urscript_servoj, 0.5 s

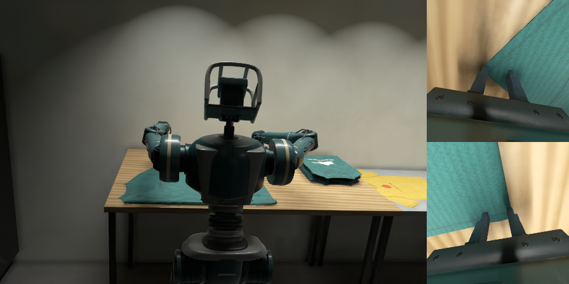R joints 96 40 -106 81 -83 79 -51, 540 -238 15, 0 0 -100, 100 1 0, 35. L joints 89 16 -101 27 -80 84 -79, 652 266 15, 1 0 -100, -100 -2 -1, 36. Torso joints 320. Base. Camera -1221 193 695, 95 -11 -28, -9 -99 7
servoj([1.6815, 0.6919, -1.8517, 1.4074, -1.4496, 1.3727, -0.8921]) # right
rq_move(174) # right
servoj([1.5617, 0.2875, -1.7706, 0.4706, -1.3971, 1.4643, -1.3785]) # left
rq_move(171) # left
set_torso([0.320])
set_base([0.000, 0.000, 0.0000])

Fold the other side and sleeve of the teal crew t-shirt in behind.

servoj([1.6799, 0.6983, -1.8529, 1.4189, -1.4521, 1.3695, -0.8865]) # right
rq_move(200) # right
servoj([1.5623, 0.3056, -1.7717, 0.5079, -1.3995, 1.4576, -1.3684]) # left
rq_move(201) # left
